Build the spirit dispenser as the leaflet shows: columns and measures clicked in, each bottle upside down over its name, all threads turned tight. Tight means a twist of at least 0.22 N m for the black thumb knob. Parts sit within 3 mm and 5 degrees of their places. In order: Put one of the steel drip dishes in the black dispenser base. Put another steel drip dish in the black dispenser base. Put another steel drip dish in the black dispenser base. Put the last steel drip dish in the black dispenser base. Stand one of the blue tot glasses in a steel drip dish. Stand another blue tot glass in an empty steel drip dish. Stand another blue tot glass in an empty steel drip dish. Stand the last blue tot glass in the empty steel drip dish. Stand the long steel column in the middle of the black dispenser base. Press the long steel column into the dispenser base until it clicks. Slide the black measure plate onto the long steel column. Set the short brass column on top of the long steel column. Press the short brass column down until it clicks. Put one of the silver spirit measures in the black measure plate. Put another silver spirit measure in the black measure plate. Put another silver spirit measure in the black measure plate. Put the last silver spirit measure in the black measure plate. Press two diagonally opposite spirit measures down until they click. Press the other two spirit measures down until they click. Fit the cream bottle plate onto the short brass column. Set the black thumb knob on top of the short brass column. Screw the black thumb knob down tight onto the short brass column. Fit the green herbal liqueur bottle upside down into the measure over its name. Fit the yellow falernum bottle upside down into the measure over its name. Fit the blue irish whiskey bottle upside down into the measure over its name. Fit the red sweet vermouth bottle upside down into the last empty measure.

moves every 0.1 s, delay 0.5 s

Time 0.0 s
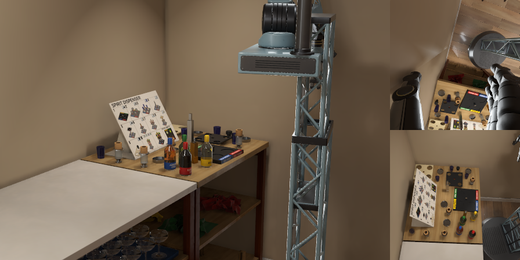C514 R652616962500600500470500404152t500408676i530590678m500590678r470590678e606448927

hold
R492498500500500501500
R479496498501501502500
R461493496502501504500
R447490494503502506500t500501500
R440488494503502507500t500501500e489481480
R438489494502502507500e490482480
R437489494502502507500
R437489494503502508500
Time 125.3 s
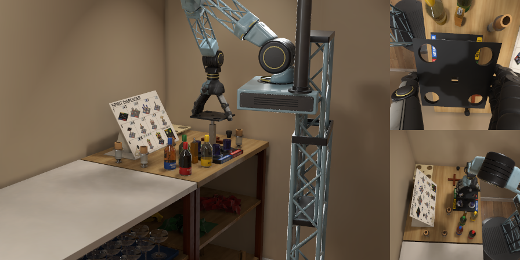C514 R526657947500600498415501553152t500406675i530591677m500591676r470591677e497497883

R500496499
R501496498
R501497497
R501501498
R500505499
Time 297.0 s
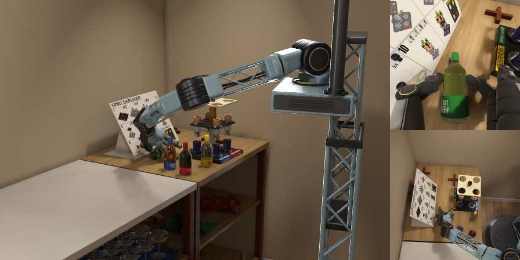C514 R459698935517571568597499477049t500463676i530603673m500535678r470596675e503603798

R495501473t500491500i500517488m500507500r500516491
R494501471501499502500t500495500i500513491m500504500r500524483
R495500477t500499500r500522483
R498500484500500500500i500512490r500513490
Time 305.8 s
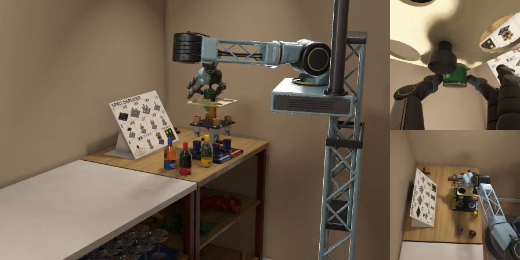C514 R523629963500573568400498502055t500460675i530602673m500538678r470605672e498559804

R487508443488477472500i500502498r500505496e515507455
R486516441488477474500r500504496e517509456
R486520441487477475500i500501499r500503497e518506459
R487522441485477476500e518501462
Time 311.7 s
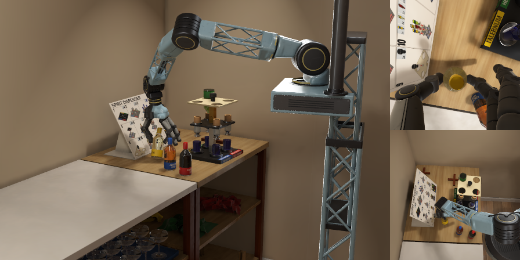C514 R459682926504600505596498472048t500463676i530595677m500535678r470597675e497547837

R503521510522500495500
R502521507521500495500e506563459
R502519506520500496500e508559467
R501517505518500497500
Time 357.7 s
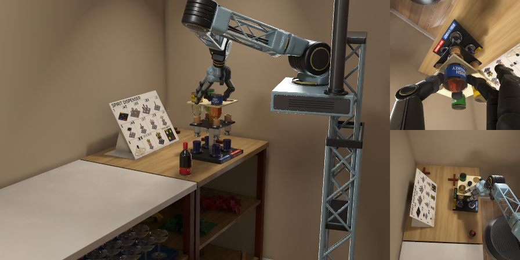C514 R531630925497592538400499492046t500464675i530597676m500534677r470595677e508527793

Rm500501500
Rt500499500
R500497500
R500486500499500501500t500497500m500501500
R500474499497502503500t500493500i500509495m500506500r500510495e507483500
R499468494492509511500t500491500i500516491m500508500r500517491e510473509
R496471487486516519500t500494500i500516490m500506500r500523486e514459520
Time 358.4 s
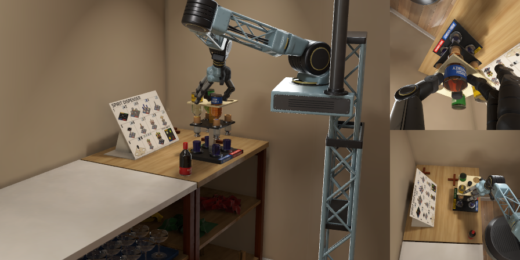C514 R531630925497592538400499492051t500462675i530597676m500537678r470595677e508527793

R491494475481520523500i500513491r500519487e515456527
R486521463478520523500i500507494e510467529
R482539454476520520500i500508494r500507494e504481531
R481544453476519518500i500508494r500504496e498491534
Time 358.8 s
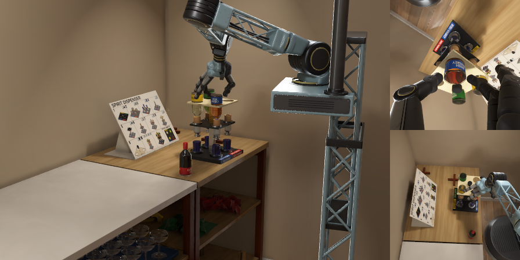C514 R531623924494593536400496495057t500459675i530601674m500540678r470599675e510523793

R483545455476517516500r500503497e492500538
R484543457476515514500i500505496e489507541
R484541458475514512500i500505495e486514543
R485540460475514511500r500501499e484521544
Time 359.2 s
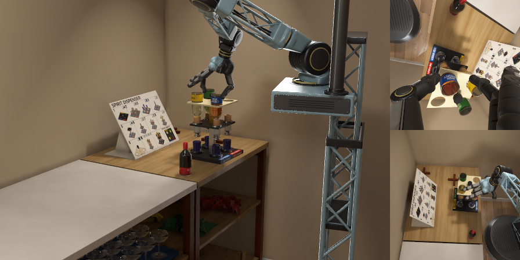C514 R525624912471595515409468527066t500454675i530613666m500544678r470621661e515508801

R487541463475513510500i500503497e482529548
R488543467475512509500i500505496e481537552
R491546475474511507500e482548561
R495548483474510506500e483555564
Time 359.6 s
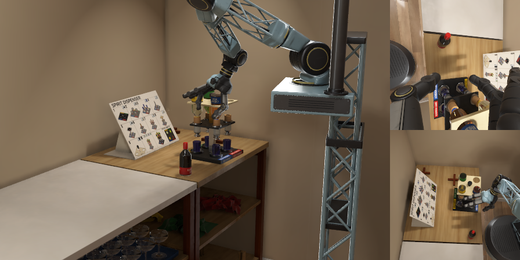C514 R517641893453588494427465558066t500454675i530621660m500544678r470624658e512508814

R498540491479507505500i500501499e489550555
R500528497486505503500e495537539
R501515499
R501506499497501501500
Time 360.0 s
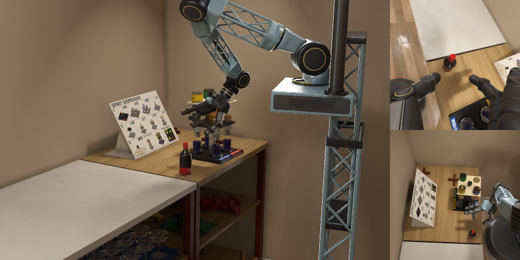C514 R511660877438574473445483582066t500454675i530623658m500544678r470625657e504524838

hold
R500500500500500500500
hold
hold
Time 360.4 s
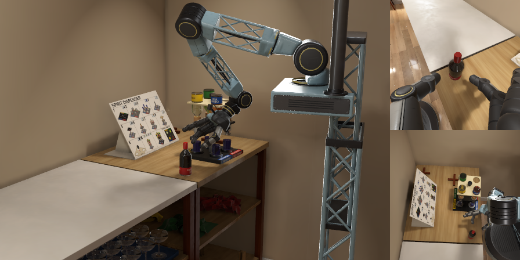C514 R510673875432564464452499588066t500454675i530625657m500544678r470625657e501539854

hold
R494507498
R486514495
R479520492
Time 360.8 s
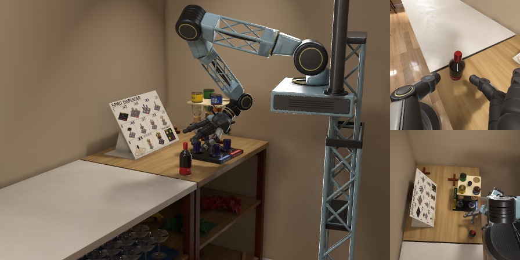C514 R510673875432563463452500588066t500454675i530625657m500544678r470625657e501540855

R476521491e495512488
R478521490e494512485
R481518491
R486513493
R492508495
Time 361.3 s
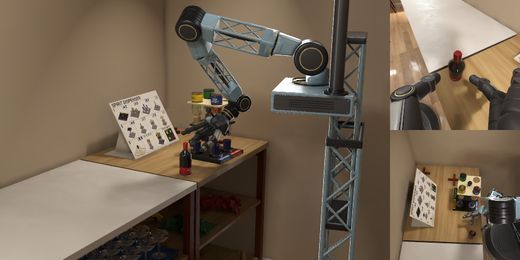C514 R507676874432563463452500588066t500454675i530624657m500544678r470625657e500541854

R496504497
R499502499
hold
hold
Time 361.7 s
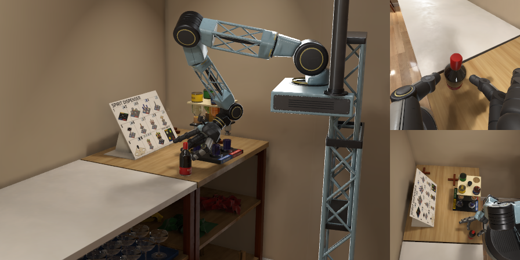C514 R498684870432563463452500588066t500454675i530624657m500544678r470625657e498546850

Rt500501500m500498500
Rt500505500m500495500
Rt500508500m500491500
Rt500511500m500489500
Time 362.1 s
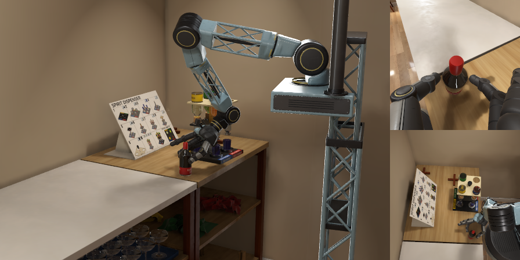C514 R496687869432563463452500588066t500454675i530624657m500544678r470625657e498547849

Rt500503501m500498500
Rt500504500i500498501m500494499r500498502
Rt500508498i500495504m500487496r500494505
Rt500513497i500493506m500479494r500493506
R500498500501500499500t500513497i500492506r500492506
R501491501502502495500t500514497i500492506m500479495r500492506
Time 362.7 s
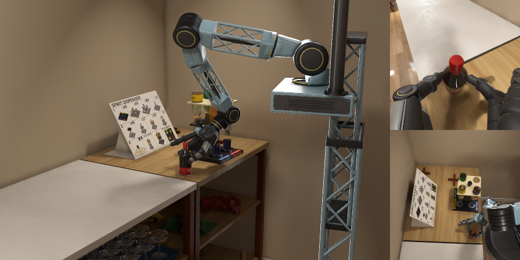C514 R496687869432563463452500588051t500461676i530624657m500536678r470625657e498547849

R504483505504504491500i500492506r500492506
R513478515507506484500i500492505r500492505e508456468
R522480524509509477500i500492505r500492505e511454461
R524492527511510475500i500492505r500492505e510466461
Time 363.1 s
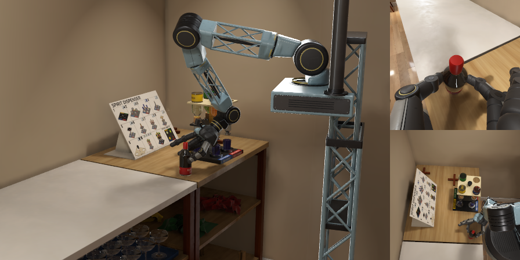C514 R496687869432563463452500588048t500463676i530619661m500534677r470619661e498547849

R521505524511510477500i500492505r500492505e506483465
R513512515509508483500i500492505m500479494r500492505e502498472
R504512506506505490500i500493503r500492504e499504479
R493512498501502500500e496512494
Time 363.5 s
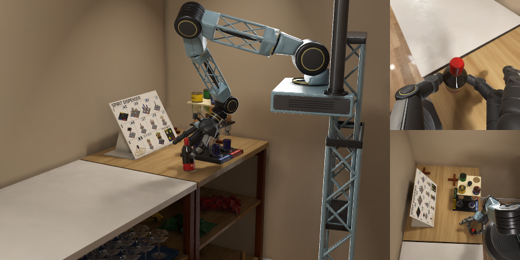C514 R501680875445580474460502592048t500463676i530608669m500534678r470608669e501531837

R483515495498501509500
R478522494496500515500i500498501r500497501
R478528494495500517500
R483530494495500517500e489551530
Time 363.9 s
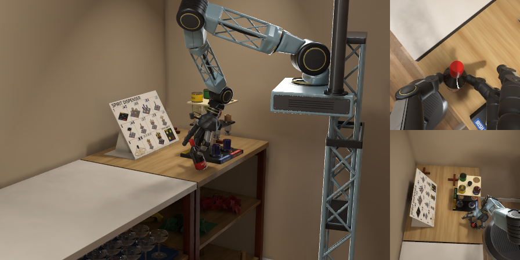C514 R507683882464593489471500596047t500463676i530599675m500534678r470599674e502528827

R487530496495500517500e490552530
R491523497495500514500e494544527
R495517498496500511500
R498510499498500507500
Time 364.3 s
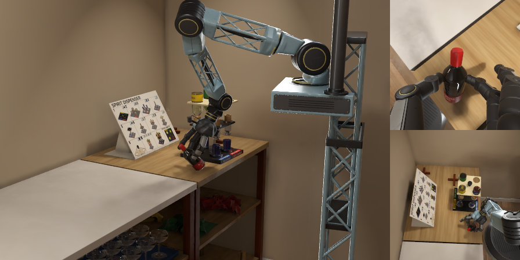C514 R498689879448584485472499596047t500463676i530596676m500534677r470595676e499537833

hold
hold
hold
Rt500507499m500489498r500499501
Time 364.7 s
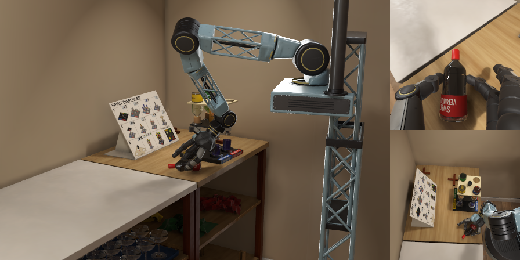C514 R494698878433572482472498596047t500463676i530595676m500534677r470596676e496554842

R498505500t500501500m500499500r500499500
Rt500499500m500501500r500500499
Rt500499500r500499500
Rt500499500m500500499r500500501
R500504501t500499500m500501500r500499501
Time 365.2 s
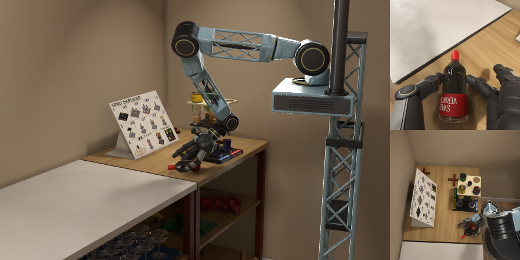C514 R494699878431570483472497596048t500463676i530595676m500534677r470597675e496555842

R508504503t500495500i500502499m500505500r500501500
R518504505t500491500i500515492m500508501r500514492
R526503507t500493500i500517491r500516491e501512520
R528501508t500496500i500516490m500504500r500522485e501513519
R523500507t500499500i500516489m500501500r500517487
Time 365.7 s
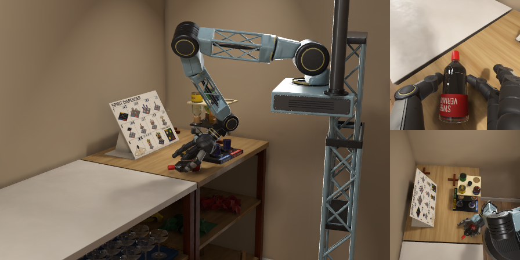C514 R493699878431570483472496596051t500461676i530595676m500536678r470598674e496556842

R516500504i500513490
R508500502i500510492r500504496
Rr500501499
Ri500504497
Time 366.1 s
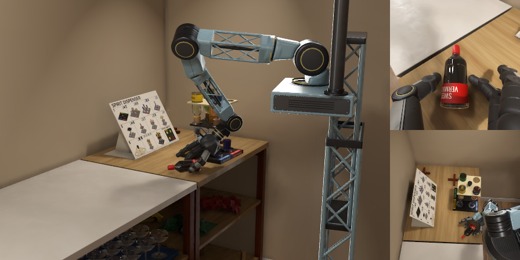C514 R501699880431570481472498596065t500454676i530609669m500543678r470611667e496560848

hold
Ri500502498
hold
R500501500
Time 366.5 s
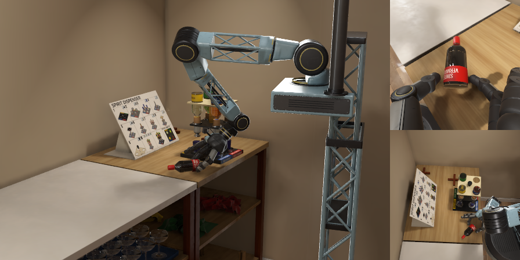C514 R507699881431570480472499596066t500454676i530622660m500544678r470625657e496561851

hold
hold
hold
Rt500503500m500497500
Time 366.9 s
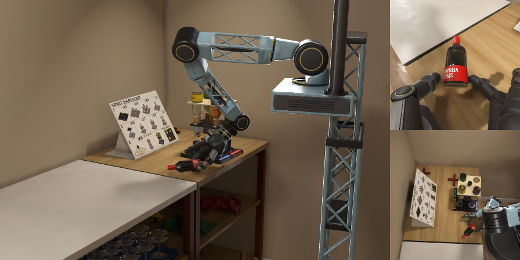C514 R507699881431570480472499596066t500454676i530625657m500544678r470625657e496561851

Rt500507500m500493500
Rt500510500m500490500
Rt500512500m500488500
Rt500504500i500499501m500494499r500499501
Rt500512497i500495505m500480494r500496504
Rt500523492i500493506m500462485r500493506
Rt500531488i500493506m500453478r500493506
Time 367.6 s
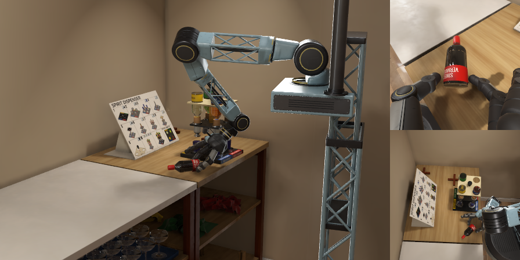C514 R507700881431570480472499596062t500456676i530625657m500541678r470625657e496562852

Ri500492506m500455480r500492506
R500499500t500533488i500492506m500451478r500492506
R500498500i500492506r500492506
Ri500492505r500492505
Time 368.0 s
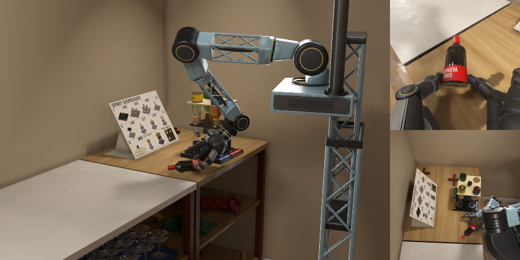C514 R507700881431570480472499596048t500463676i530622659m500534678r470623658e496562852

R500491500502499500500i500492505r500492505
R499478500505496501500r500492505e500484487
R499461500510490503500i500494503r500492505e500474477
R500444500516484505500i500495503r500492505e502466467
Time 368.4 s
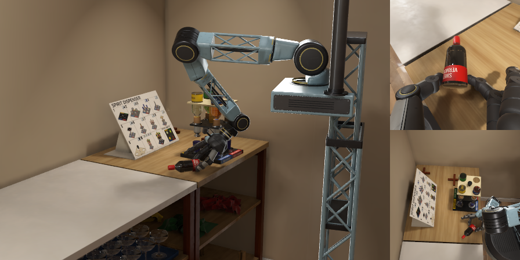C514 R507700881431570480472499596046t500465675i530614666m500534677r470615664e496562851

R500434500520480506500e504461458
R499431499522479507500i500495502r500496502e507459456
R499432499523479507500i500498501e510459456
R499432500522479507500e513460458
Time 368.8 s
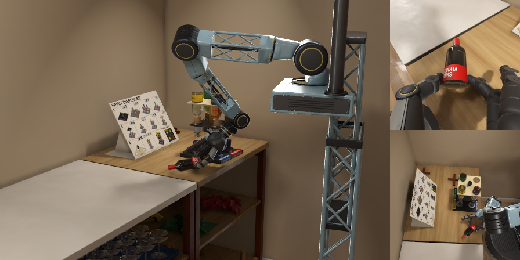C514 R506694881432571481468494595046t500465675i530605672m500534677r470605671e496555846

R501433502522479506500i500497501r500499500e515464462
R502436505521479506500i500498501r500498500e515468469
R505440511521479506500e513474478
R509444517522479506500i500498501r500498501e511481489
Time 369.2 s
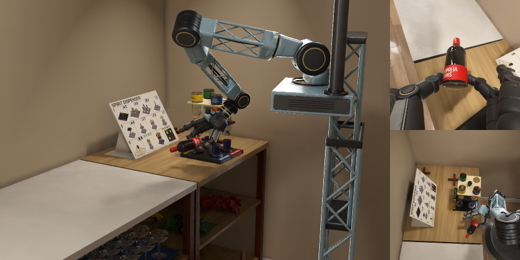C514 R507670881432571482447469579046t500465675i530600674m500534677r470599675e498542832

R514446525523478506500e506487502
R520449533524477506500e501492517
R524454541524477506500e497496533
R527460548523478505500e496499547
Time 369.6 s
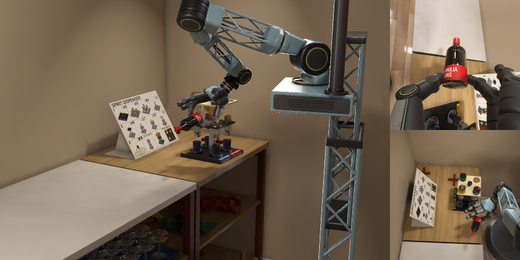C514 R508640882431571485430441540046t500465675i530597676m500534677r470596676e505524812

R529464551522479505500e497499555
R530467552522479505500e500498560
R530467552522479504500e504496560
R530467552522479504500e507494559
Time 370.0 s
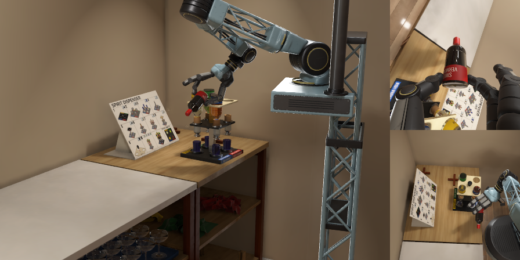C514 R514618893431571487429430494046t500465675i530595677m500534677r470595676e506520816

R531469551523479504500e511494558
R531471552524478504500e514494557
R530480549525477503500e515497554
R526494544527476503500e513504550
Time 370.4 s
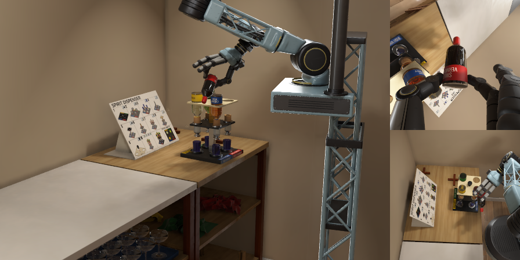C514 R526603914430570490443435450046t500465675i530595677m500534677r470595676e506519839

R520512534527476504500e514499541
R514527523525477503500e521483530
R509531512521482502500e524473519
R504526504514488501500e519475510
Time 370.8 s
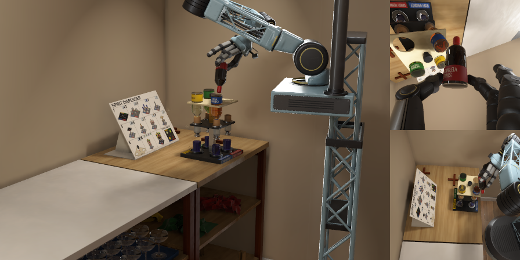C514 R538591933429570491463453420046t500465675i530595677m500534677r470595676e510517856

R501516500508494500500e512483504
R500507499
R500500499501500499500
hold
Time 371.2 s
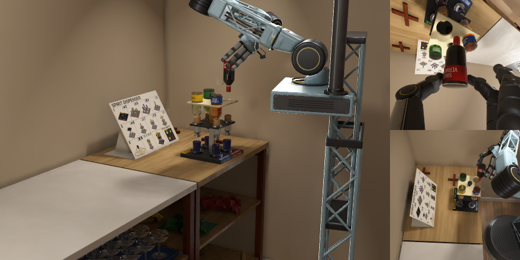C514 R547595948429570493497487401046t500465675i530595677m500534677r470595676e517515874

R500499500500500500500
hold
hold
R500499499
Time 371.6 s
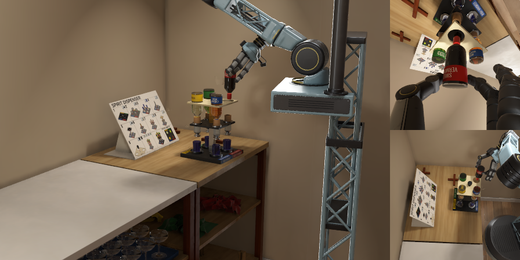C514 R548603949428570495509502400046t500465675i530595677m500534677r470595677e523508878

hold
hold
R497510500501499499500e503496500
R494522500502498497500e505494502
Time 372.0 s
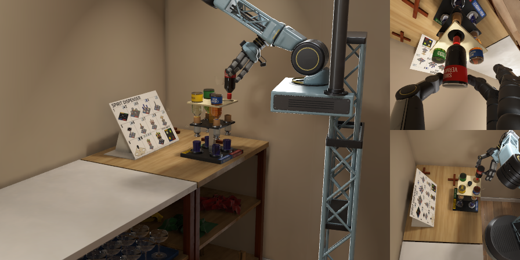C514 R548603949429570495509502400046t500465675i530595677m500534677r470595676e523508878

R495530500e502503507
R498532501
R500530501
R501524500500500500500
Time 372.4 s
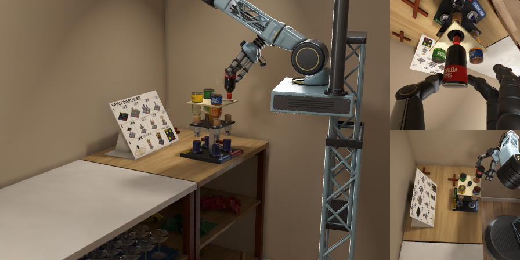C514 R548603949429570495509502400046t500465675i530595677m500534677r470595676e523507878

R501515499
R501509499
R501503500
hold
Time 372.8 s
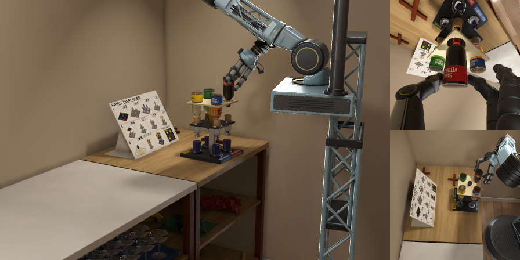C514 R546616950431572495511503401046t500465675i530595677m500534677r470595677e523511882

hold
R500499500
hold
hold
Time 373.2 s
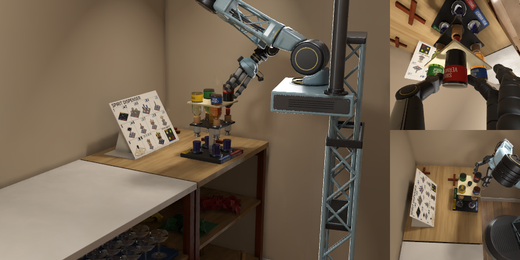C514 R546622949430572495511503401046t500465675i530595677m500534677r470595677e522514884

R500500500
hold
R500501501
R500503501
R500505500
R500505499e499507503
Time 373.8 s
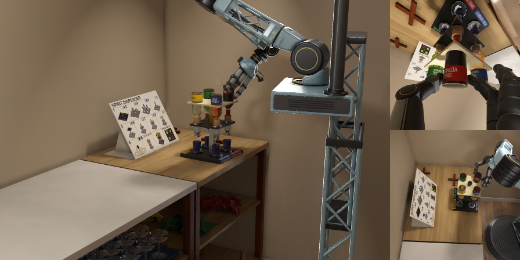C514 R546622950431572495511503401046t500465675i530595677m500534677r470595677e522514884

R501504500
R501504500
R500505500
R500505499
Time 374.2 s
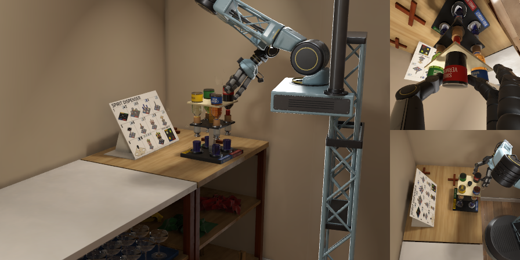C514 R545624950430572495511503401046t500465675i530595677m500534677r470595677e522515885

R500504500
R501504500
R501505500
R500505500
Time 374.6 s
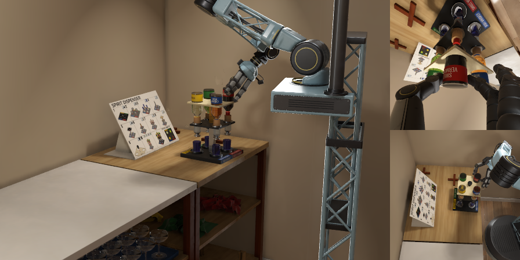C514 R546626950430572495511503401046t500465675i530595677m500534677r470595677e521517886

R500504500
R501502500
hold
hold
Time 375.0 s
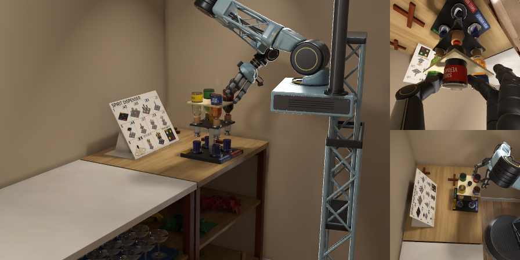C514 R546629950430572495511503401046t500465675i530595677m500534677r470595677e521519887

hold
R500500500t500519495m500471492
R500499500t500502500m500497500
Rt500499500m500500501
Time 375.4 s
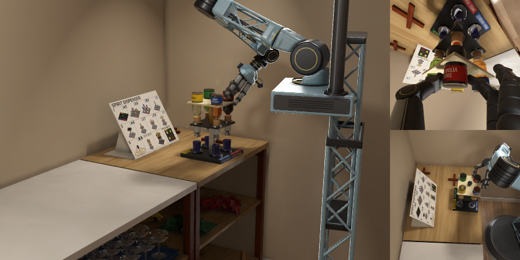C514 R546630950430572495511503401046t500465675i530595677m500534677r470595677e521519888

Rm500500499
Rt500499499m500499499
R500498500m500500499
R500488499t500496500m500503500
R501477498t500492500i500515492m500507500r500515492e502486490
R506467491i500517491m500507500r500519489e504478485
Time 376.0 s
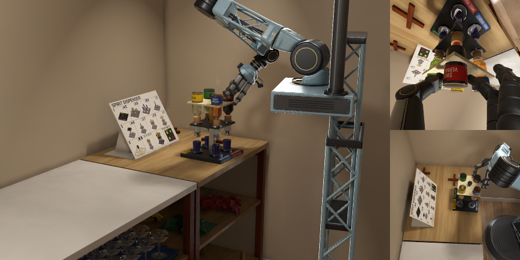C514 R545630950431572495511503401050t500463676i530595677m500536678r470595677e521519888

R513464481i500517490m500505500r500519489e506474482
R524472467500500501500t500498501i500514490r500516489e508475485
R531484457i500510492r500512491e507481490
R533491455i500511491r500508493e507486495
R529493459e508486498
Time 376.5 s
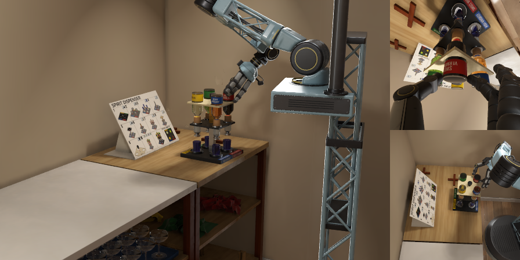C514 R546625950430572495511503401056t500459675i530597676m500539678r470597675e522516885

R522495469e514480500
R515496480r500504497e520474500
R508498491e515482500
Rr500503497e506493500
